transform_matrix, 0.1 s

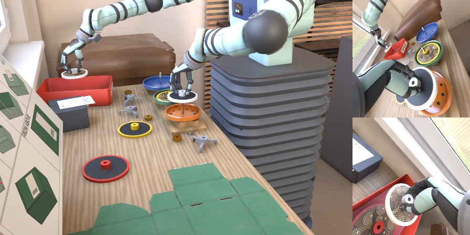R 671 -235 130, -1 1 -100, 100 -2 -1, 18, tips 13 24 104, 21 55 105, 5 55 105. L 344 90 116, 0 -1 -100, -58 81 0, 17, tips 12 -23 104, 21 -52 106, 4 -53 105. Base. Camera 671 1127 529, -25 -87 -42, -96 29 -2
right matrix: 0.015 1.000 -0.011 0.671 1.000 -0.015 0.007 -0.235 0.007 -0.012 -1.000 0.130; gripper: 0.018; thumb: 0.013 0.024 0.104; index: 0.021 0.055 0.105; middle: 0.005 0.055 0.105
left matrix: -0.814 -0.581 -0.002 0.344 -0.581 0.814 -0.006 0.090 0.005 -0.003 -1.000 0.116; gripper: 0.017; thumb: 0.012 -0.023 0.104; index: 0.021 -0.052 0.106; middle: 0.004 -0.053 0.105
base: 0.000 0.000 0.000

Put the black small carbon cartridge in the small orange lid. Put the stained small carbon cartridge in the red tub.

right matrix: 0.115 0.993 0.001 0.688 0.993 -0.115 -0.002 -0.250 -0.002 0.001 -1.000 0.112; gripper: 0.003; thumb: 0.017 0.044 0.097; index: 0.019 0.045 0.102; middle: 0.005 0.045 0.101
left matrix: -0.814 -0.581 -0.002 0.344 -0.581 0.814 -0.006 0.090 0.006 -0.004 -1.000 0.116; gripper: 0.002; thumb: 0.014 -0.044 0.097; index: 0.018 -0.040 0.102; middle: 0.005 -0.045 0.101
